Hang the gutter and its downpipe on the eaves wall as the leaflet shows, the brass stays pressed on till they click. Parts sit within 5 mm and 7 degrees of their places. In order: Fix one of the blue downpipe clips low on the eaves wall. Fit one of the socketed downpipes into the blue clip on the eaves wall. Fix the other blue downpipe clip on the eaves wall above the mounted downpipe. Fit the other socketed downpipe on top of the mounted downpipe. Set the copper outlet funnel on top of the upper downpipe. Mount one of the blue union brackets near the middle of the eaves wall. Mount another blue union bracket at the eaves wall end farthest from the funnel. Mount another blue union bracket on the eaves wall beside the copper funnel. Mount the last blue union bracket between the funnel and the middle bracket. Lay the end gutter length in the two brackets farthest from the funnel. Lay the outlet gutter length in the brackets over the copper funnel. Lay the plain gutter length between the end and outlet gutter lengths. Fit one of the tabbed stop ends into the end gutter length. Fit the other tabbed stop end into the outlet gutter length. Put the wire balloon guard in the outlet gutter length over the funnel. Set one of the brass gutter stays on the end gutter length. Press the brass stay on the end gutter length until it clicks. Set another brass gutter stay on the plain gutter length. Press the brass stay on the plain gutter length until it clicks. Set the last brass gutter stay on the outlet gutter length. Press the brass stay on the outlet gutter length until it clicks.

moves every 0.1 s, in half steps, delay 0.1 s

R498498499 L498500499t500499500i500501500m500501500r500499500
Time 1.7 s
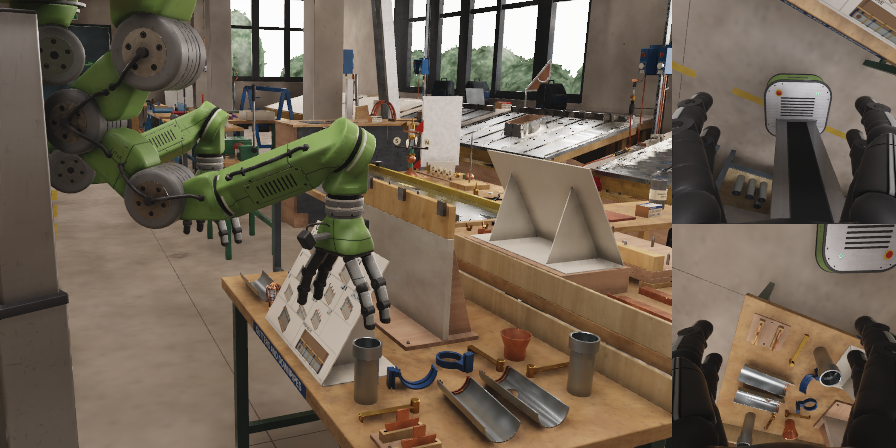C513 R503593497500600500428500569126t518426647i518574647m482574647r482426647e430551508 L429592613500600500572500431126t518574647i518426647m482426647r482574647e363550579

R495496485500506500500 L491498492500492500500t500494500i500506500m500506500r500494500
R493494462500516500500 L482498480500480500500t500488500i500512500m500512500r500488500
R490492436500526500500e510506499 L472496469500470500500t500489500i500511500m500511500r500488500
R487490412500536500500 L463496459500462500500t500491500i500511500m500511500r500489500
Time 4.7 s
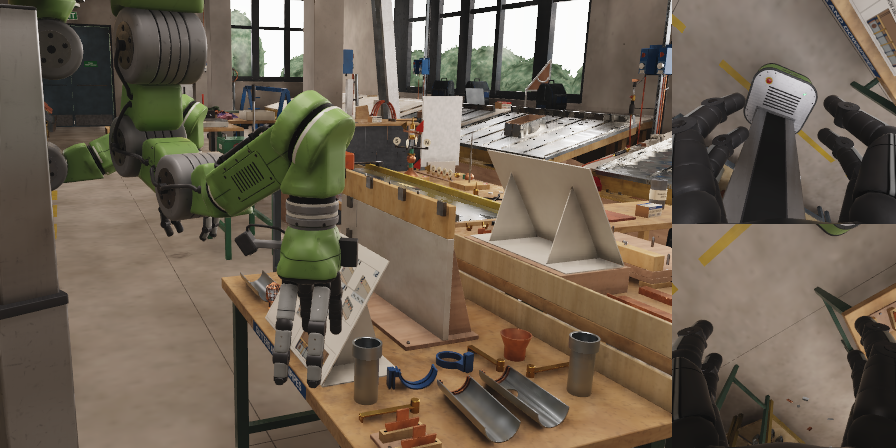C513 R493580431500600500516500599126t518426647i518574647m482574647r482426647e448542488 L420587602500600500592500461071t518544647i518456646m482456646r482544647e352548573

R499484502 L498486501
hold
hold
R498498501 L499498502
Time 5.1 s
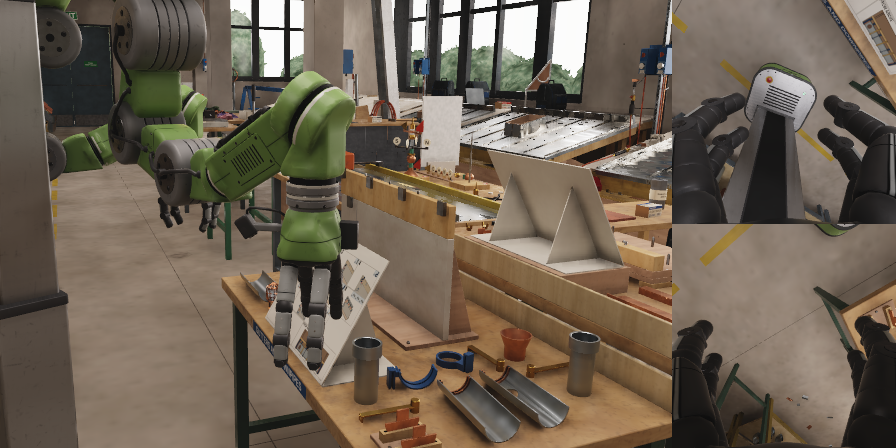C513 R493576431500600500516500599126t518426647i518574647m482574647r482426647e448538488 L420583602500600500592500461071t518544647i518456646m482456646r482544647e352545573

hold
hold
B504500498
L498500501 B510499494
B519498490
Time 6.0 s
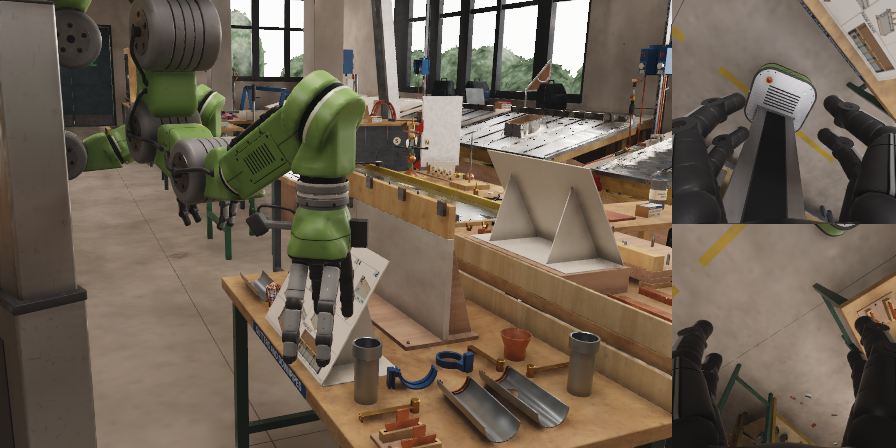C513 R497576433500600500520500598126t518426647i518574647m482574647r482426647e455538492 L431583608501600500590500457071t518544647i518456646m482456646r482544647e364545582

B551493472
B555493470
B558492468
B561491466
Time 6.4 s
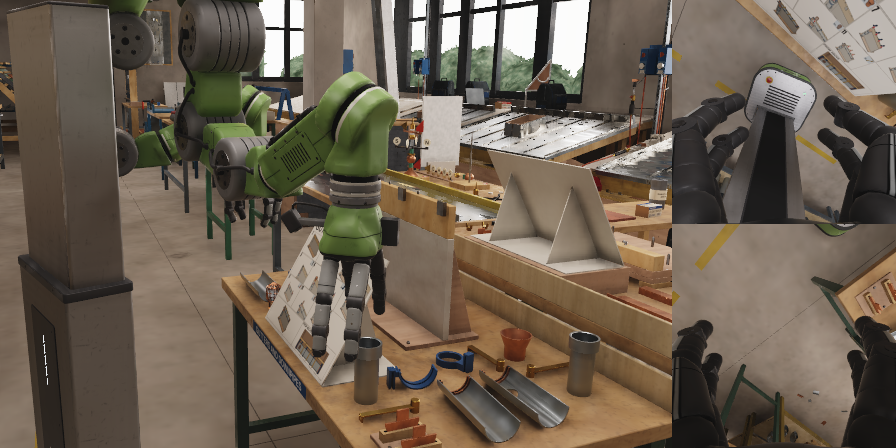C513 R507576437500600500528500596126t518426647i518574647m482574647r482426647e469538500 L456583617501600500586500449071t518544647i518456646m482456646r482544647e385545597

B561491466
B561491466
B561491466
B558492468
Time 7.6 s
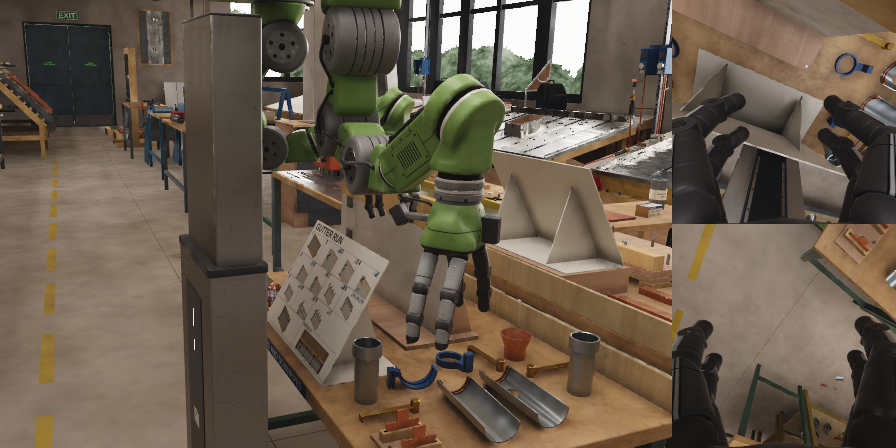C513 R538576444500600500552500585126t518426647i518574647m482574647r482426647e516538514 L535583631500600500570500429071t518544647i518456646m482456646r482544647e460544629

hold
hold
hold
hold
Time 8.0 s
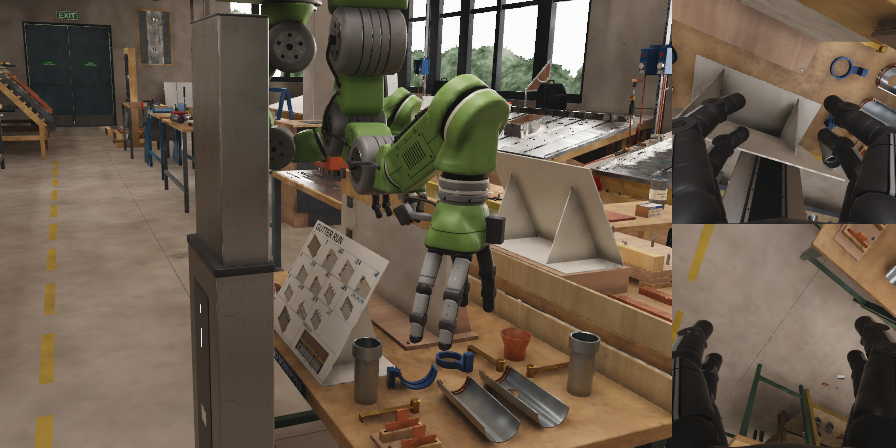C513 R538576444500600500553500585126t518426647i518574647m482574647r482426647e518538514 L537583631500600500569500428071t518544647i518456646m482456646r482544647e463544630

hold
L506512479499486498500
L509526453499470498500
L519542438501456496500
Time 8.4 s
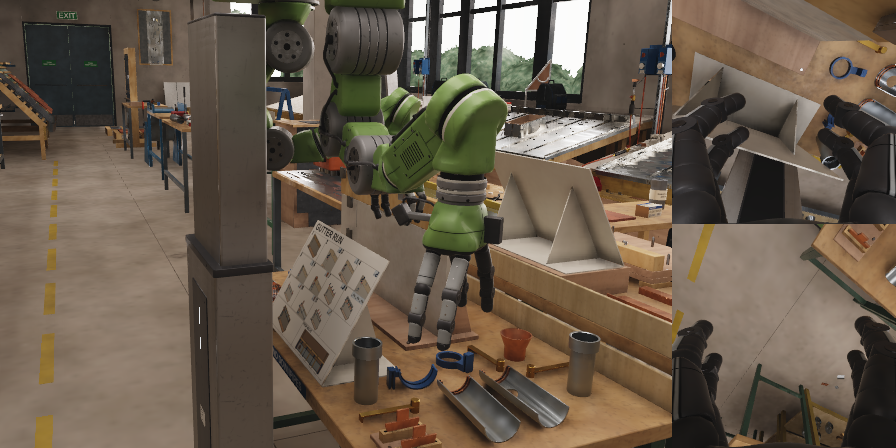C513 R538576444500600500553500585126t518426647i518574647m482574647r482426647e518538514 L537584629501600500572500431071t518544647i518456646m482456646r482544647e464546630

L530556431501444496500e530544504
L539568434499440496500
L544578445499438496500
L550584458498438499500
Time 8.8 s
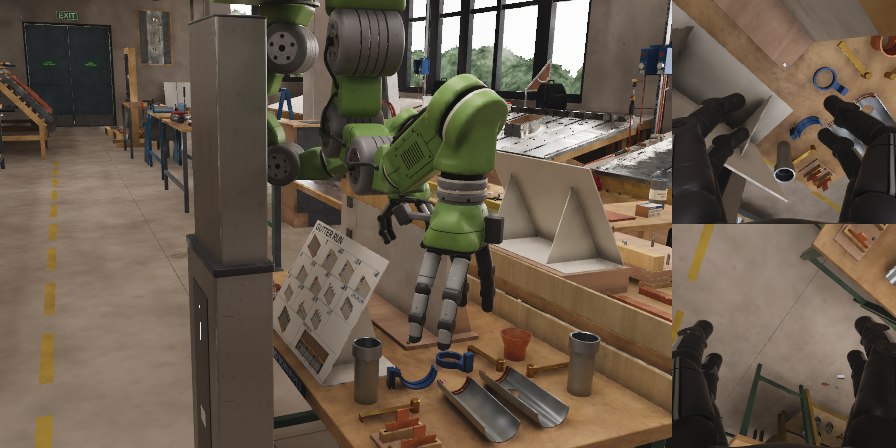C513 R538576444500600500553500585126t518426647i518574647m482574647r482426647e518538514 L543596614503600502593498464072t518544647i518456646m482456646r482544647e470555631

L551588466498438499500
L550592473498440499500
L550594477498442499500
L547594482496444499500
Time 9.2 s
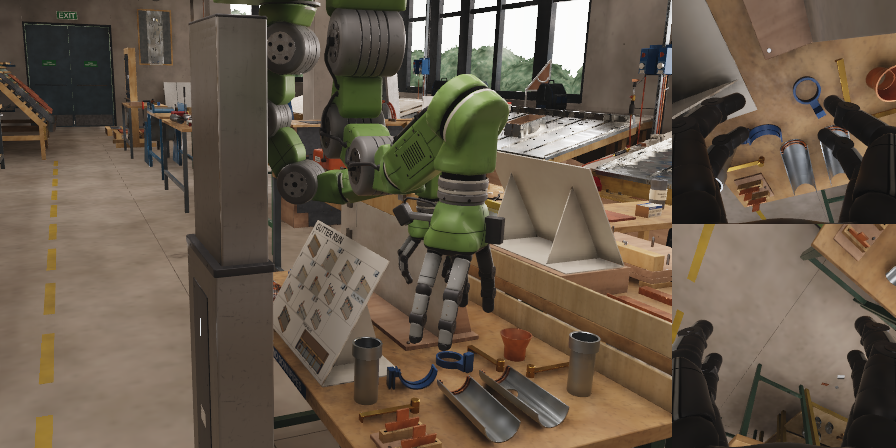C513 R538576444500600500553500585126t518426647i518574647m482574647r482426647e518538514 L554616605501600503600498509072t518544647i518456646m482456646r482544647e481565627

L545594484496444499500
L544594485498448499500
L540590486498454499500
L525574493497470497500
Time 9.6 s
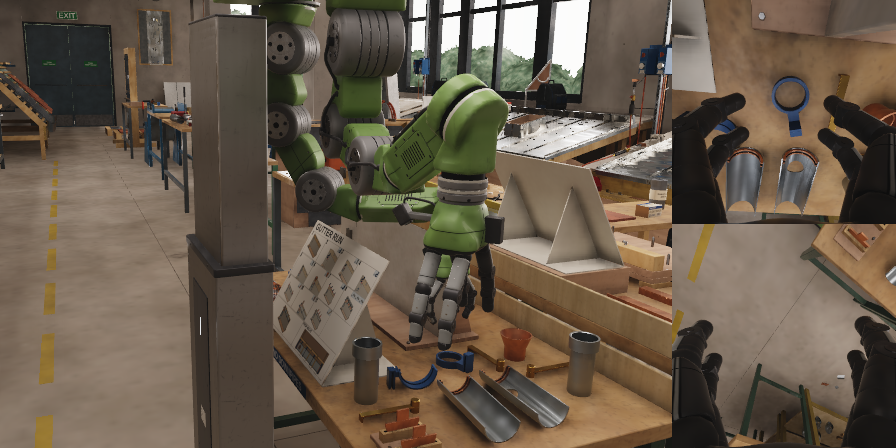C513 R538576444500600500553500585126t518426647i518574647m482574647r482426647e518538514 L565637601499600502587500549072t518544647i518456646m482456646r482544647e492567624

L508554500497486497500
L499528504
hold
L497500503
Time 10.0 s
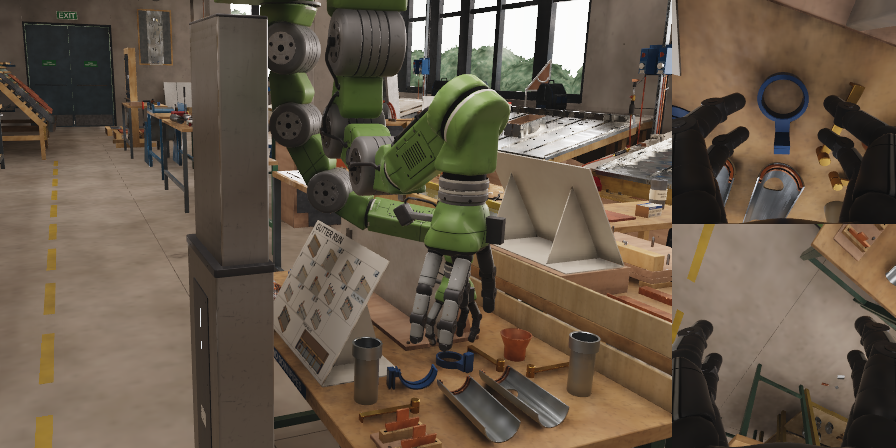C513 R538576444500600500553500585126t518426647i518574647m482574647r482426647e518538514 L568649599499600500579500561072t518544647i518456646m482456646r482544647e497567622

L498500501
L500504500
L498524499
L496546499
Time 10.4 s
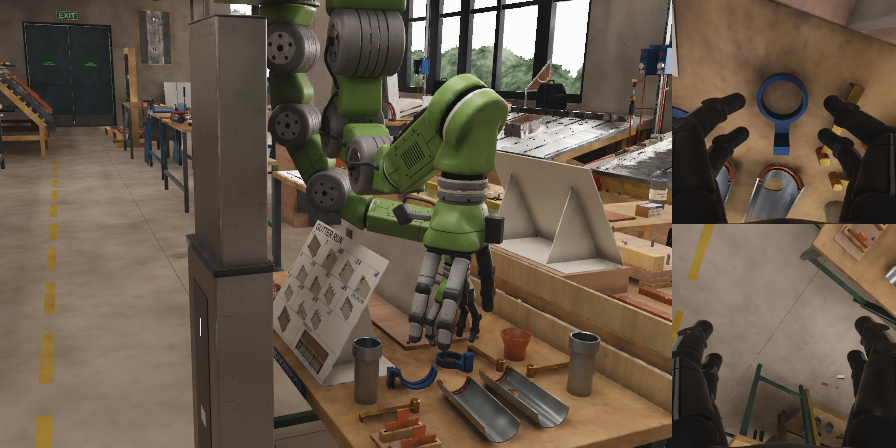C513 R538576444500600500553500585126t518426647i518574647m482574647r482426647e518538514 L568649600500600500579500561072t518544647i518456646m482456646r482544647e497568622

L498550499
L498542501
L498524501
hold
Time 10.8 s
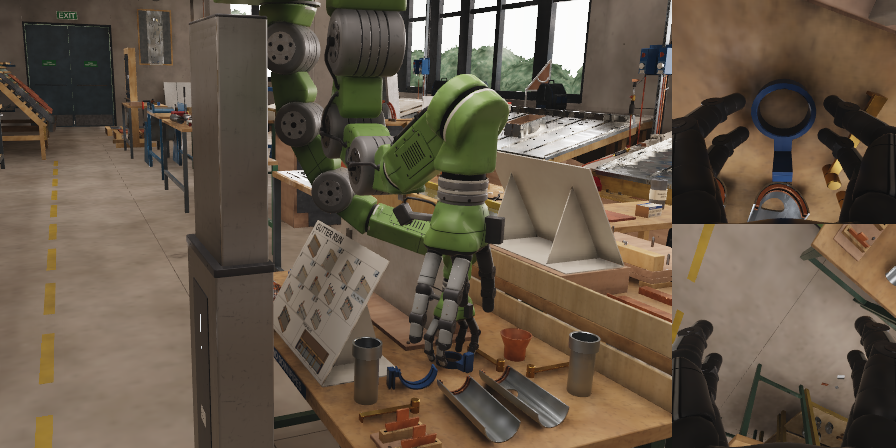C513 R538576444500600500553500585126t518426647i518574647m482574647r482426647e518538514 L568659599500600500579500561072t518544647i518456646m482456646r482544647e500567621

hold
hold
Lt500497500i500503500m500503500r500497500
Lt500492500i500509500m500509500r500492500
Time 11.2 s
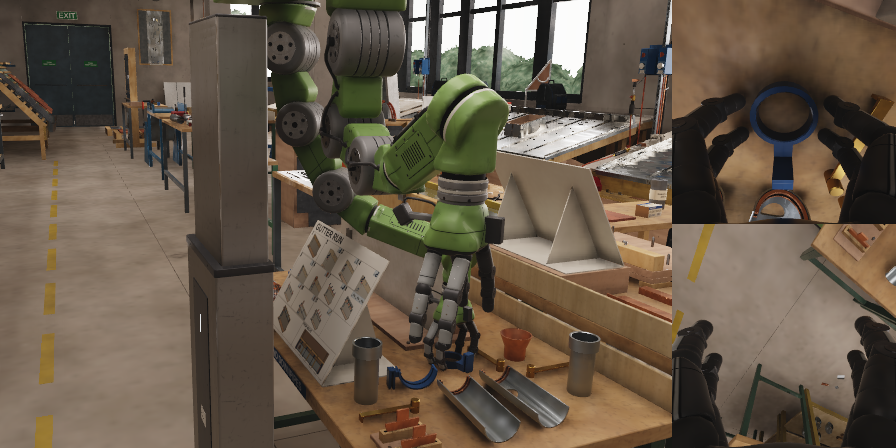C513 R538576444500600500553500585126t518426647i518574647m482574647r482426647e518538514 L568660599500600500579500561071t518544647i518456646m482456646r482544647e500567621

Lt500488500i500512500m500512500r500488500
Lt500496500i500506500m500506500r500494500
Lt500482496i500525494m500525494r500474494
Lt500468489i500545482m500543482r500456482
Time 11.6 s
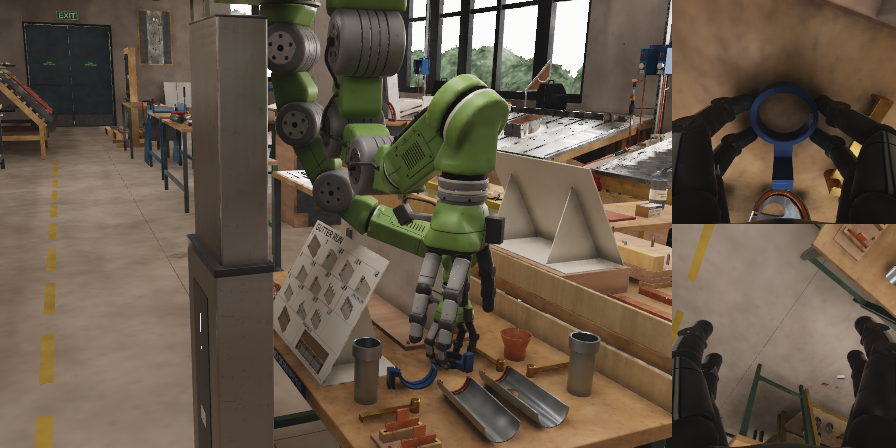C513 R538576444500600500553500585126t518426647i518574647m482574647r482426647e518538514 L568660599500600500579500561054t518535647i518465646m482466646r482534647e500567621

L499496502t500458481i500555470m500551471r500448471
L499482502t500463485i500550475m500544478r500456478
L498468501t499469489i500544481m500537484r500463484
L498462501t499474491i500539485m500532488r500469488
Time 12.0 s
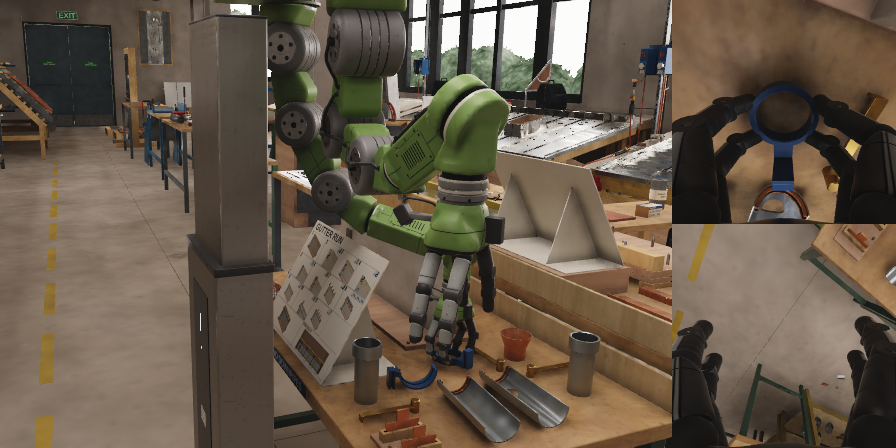C513 R538576444500600500553500585126t518426647i518574647m482574647r482426647e518538514 L568658599500600500580500561049t519532646i518467646m482473645r482527645e500567621

L498464501t499477493i500535488m500527490r500473490
L500476500t499478494i500532490m500525492r500475492
L498492501t499479494i500531490m500524492r500477492
Lt499480494
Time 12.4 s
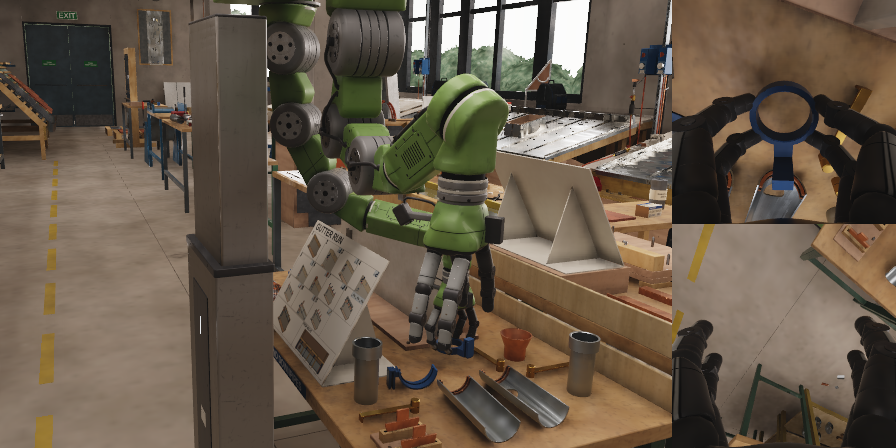C513 R538576444500600500553500585126t518426647i518574647m482574647r482426647e518538514 L568652599500600500579500561050t519533646i518467646m482472645r482528646e497568622

Lt499480495i500530491m500523493r500478493
L496496501
L488478503
L478458509501496502500
L455446516501490504500
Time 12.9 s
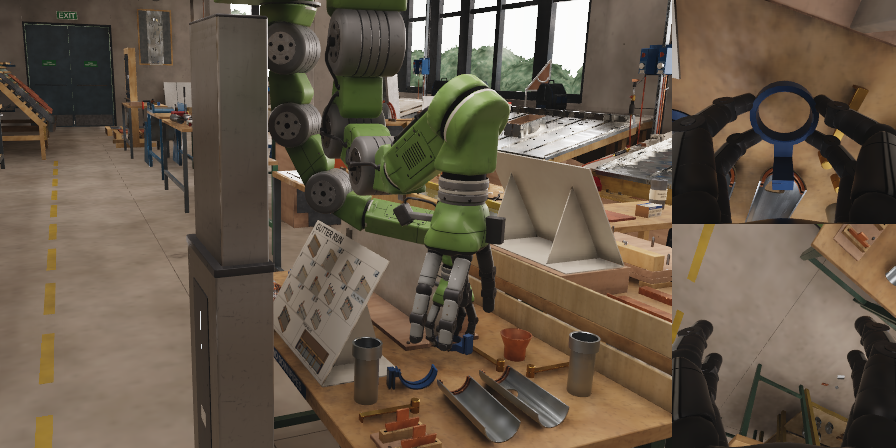C513 R538576444500600500553500585126t518426647i518574647m482574647r482426647e518538514 L566649600500600500579500561050t519533646i518467646m482472645r482528646e496568623

L436438523501486504500
L428438532501484504500
L428440540501482504500
L432450553502482506500
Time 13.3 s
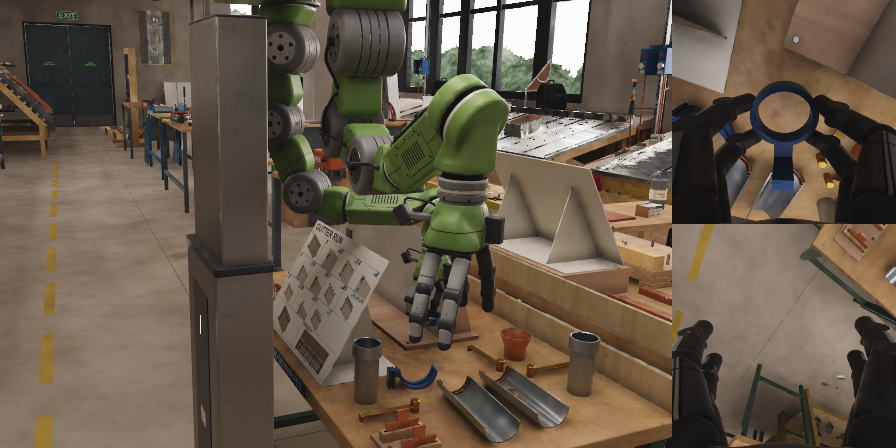C513 R538576444500600500553500585126t518426647i518574647m482574647r482426647e518538514 L553635606498600501572501569050t519533646i518467646m482472645r482528646e483569627

L438460566502482506500
L445472581501480504500
L450484592501480502500
L456492598501480502500
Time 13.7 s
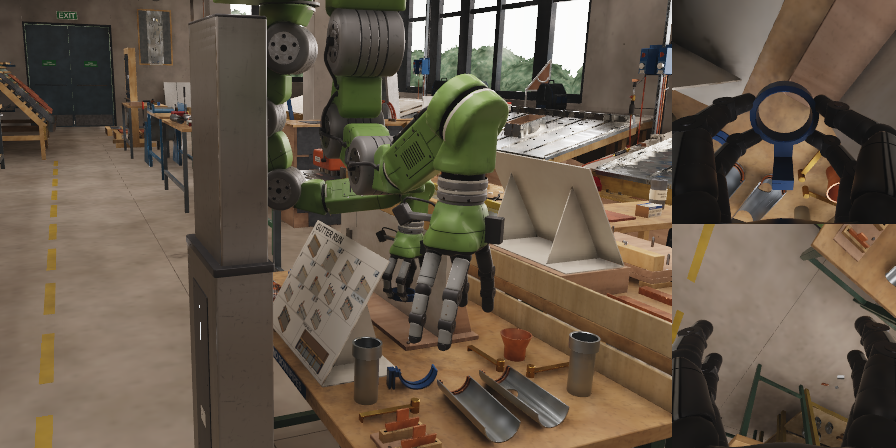C513 R538576444500600500553500585126t518426647i518574647m482574647r482426647e518538514 L541627621496600500562502579050t519533646i518467646m482472645r482528646e469568631

L462496603502480501500
L462500603502480501500
L462500603502478499500
L464500604502478499500
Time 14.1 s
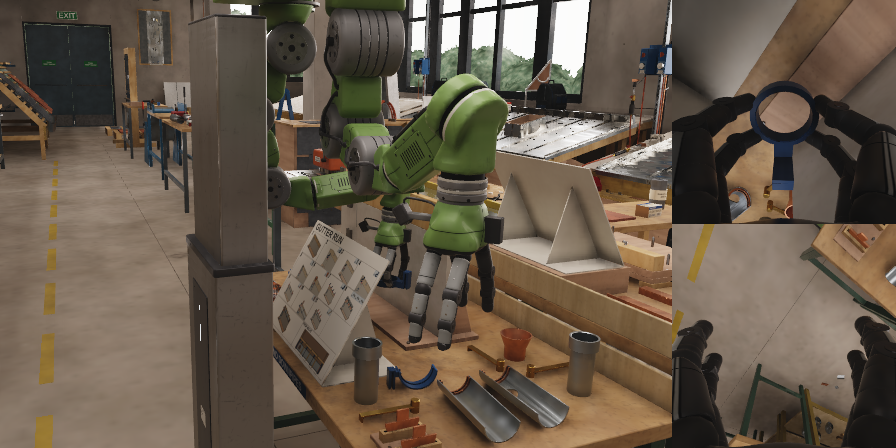C513 R538576444500600500553500585126t518426647i518574647m482574647r482426647e518538514 L533626643496600499549503587050t519533646i518467646m482472645r482528646e461567628

L466500604502476499500
L464498604504474499500
L464498604504474499500
L464498604502474499500
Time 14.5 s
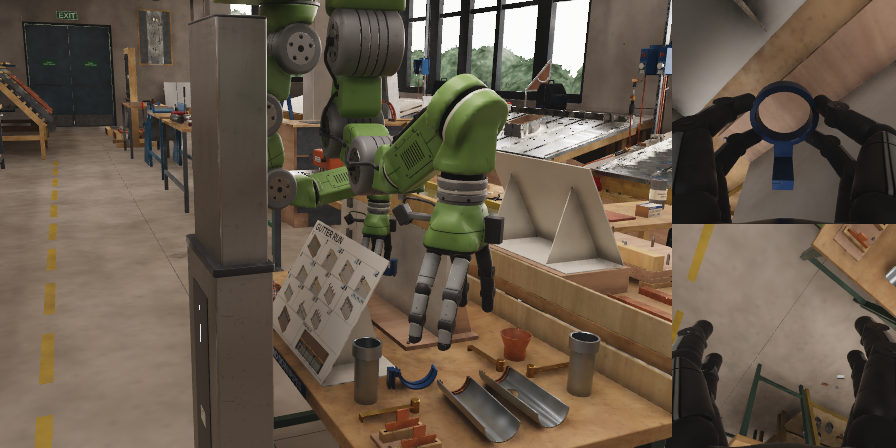C513 R538576444500600500553500585126t518426647i518574647m482574647r482426647e518538514 L526626665497600499532502595050t519533646i518467646m482472645r482528646e462567624

L462498603502472499500
L462496603504472501500
L459494602504474501500
L457490600502474499500
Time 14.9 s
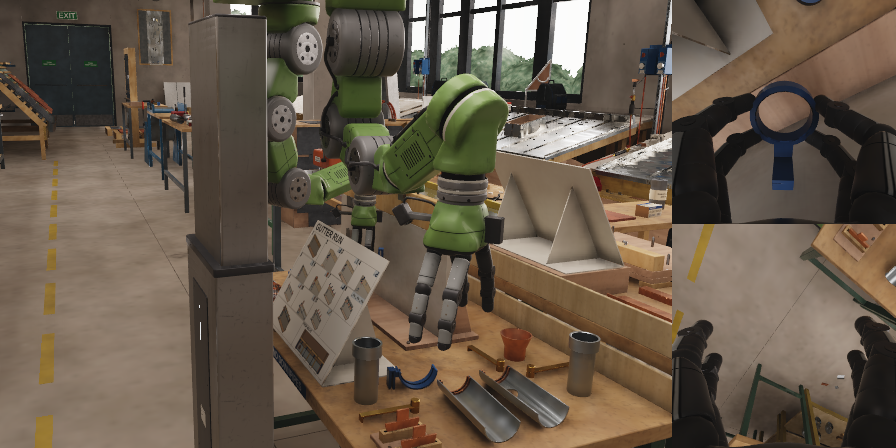C513 R538576444500600500553500585126t518426647i518574647m482574647r482426647e518538514 L518625687498600499512501599050t519533646i518467646m482472645r482528646e470567627

L454488599502474499500
L452486600502474499500
L452484598502476501500
L449482594502476501500
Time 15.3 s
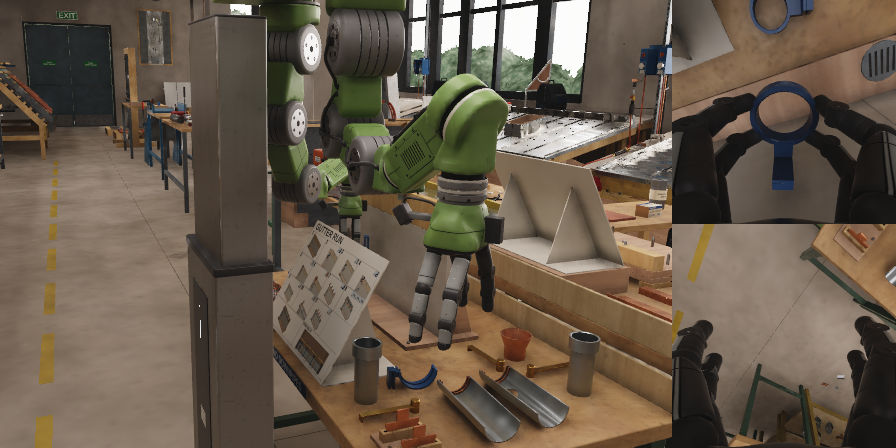C513 R538576444500600500553500585126t518426647i518574647m482574647r482426647e518538514 L509622709499600499493501600050t519533646i518467646m482472645r482528646e476567638

L446480593501476502500
L446478591500476500500m501522493r501478493
L447476589502478499500
L453478587502480501500
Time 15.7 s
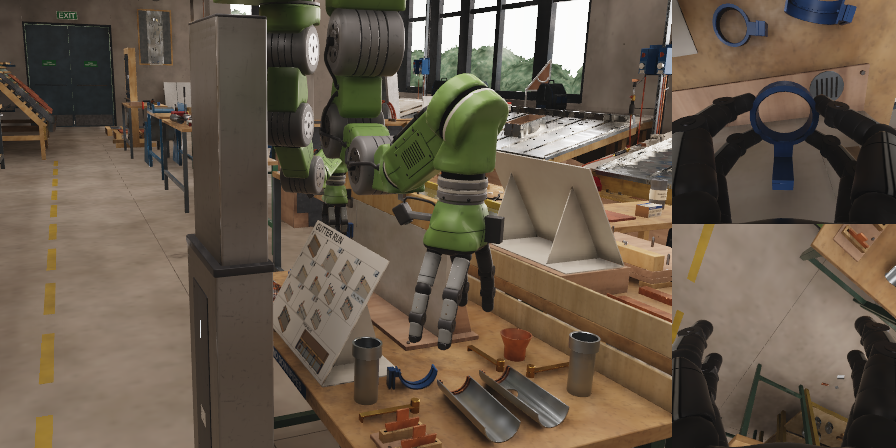C513 R538576444500600500553500585126t518426647i518574647m482574647r482426647e518538514 L498618729500600499475501597050t519533646i518467646m482472645r482528646e479563654

L462480582502480501500
L484486567502486501500
L508494550501492502500
L527500534
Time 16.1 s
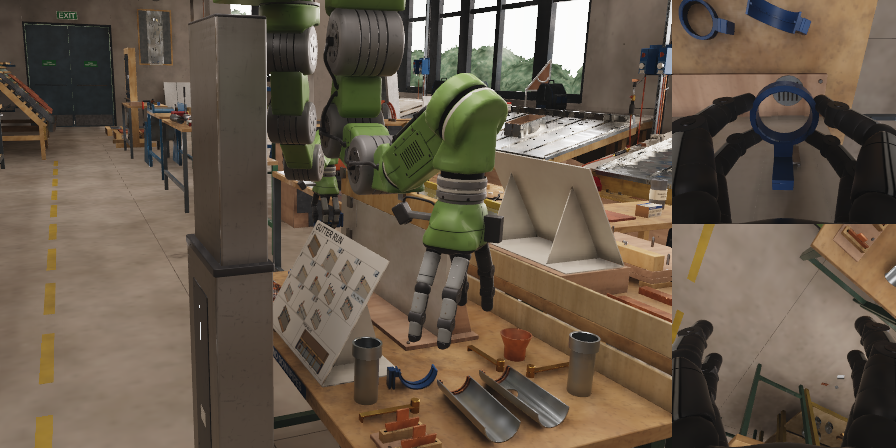C513 R538576445500600500553500585126t518426647i518574647m482574647r482426647e518538514 L492615746499600499464500593050t519533646i518467646m482472645r482528646e479558669

L537502518502498499500
L525502507
hold
hold
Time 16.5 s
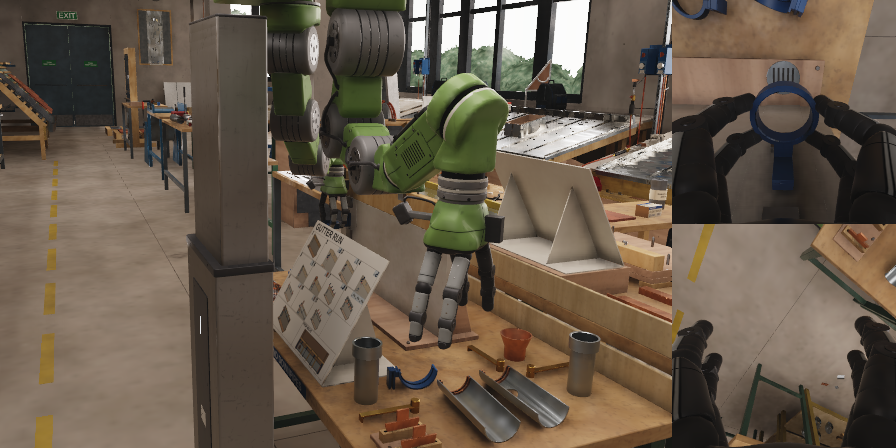C513 R538576445500600500553500585126t518426647i518574647m482574647r482426647e518538514 L498616750499600499462500593050t519533646i518467646m482472645r482528646e482555675

hold
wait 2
L499498498
hold
hold
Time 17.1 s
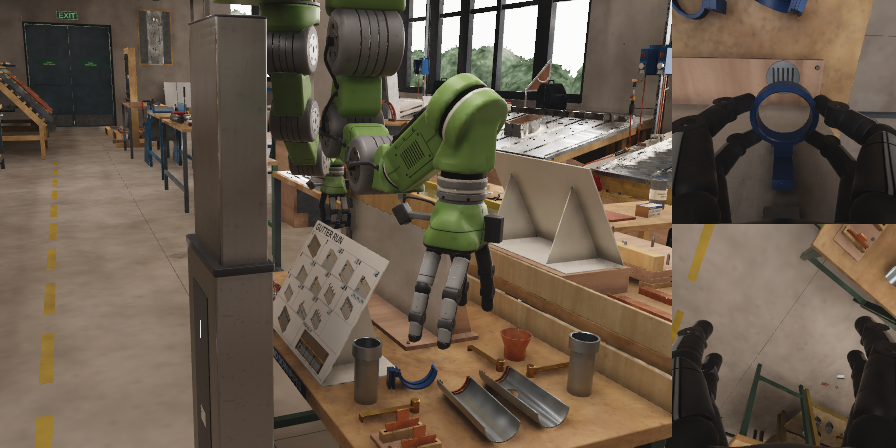C513 R538576445500600500553500585126t518426647i518574647m482574647r482426647e518538514 L498616749499600500462500593050t519533646i518467646m482472645r482528646e482555674

L502506499
L504512499499498498500
L504508499
hold
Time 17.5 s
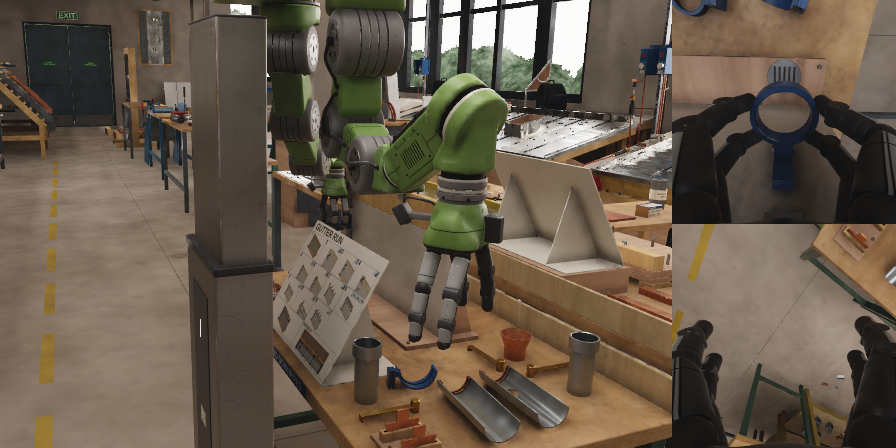C513 R538576445500600500553500585126t518426647i518574647m482574647r482426647e518538514 L499617749499600499461500592050t519533646i518467646m482472645r482528646e482556675

L499500498
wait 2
Li501530490m501522493r501478493
hold
L498500501
L498504501
L498508499
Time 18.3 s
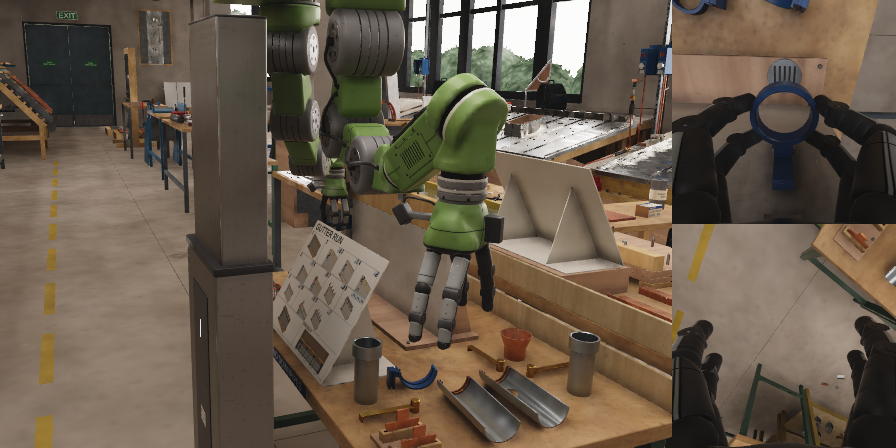C513 R538576445500600500553500585126t518426647i518574647m482574647r482426647e518538514 L499617749499600499461500592050t519533646i518467646m482472645r482528646e482556675

L499510498
L499510498
L499510498
L498510499
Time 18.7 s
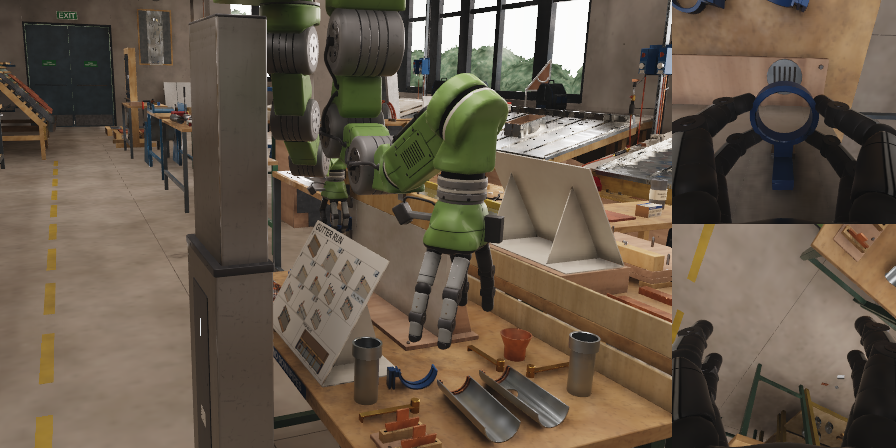C513 R538576445500600500553500585126t518426647i518574647m482574647r482426647e518538514 L499620749500600499461500592050t519533646i518467646m482472645r482528646e482556675

L498510499
L498510501
L498510499
L498510499
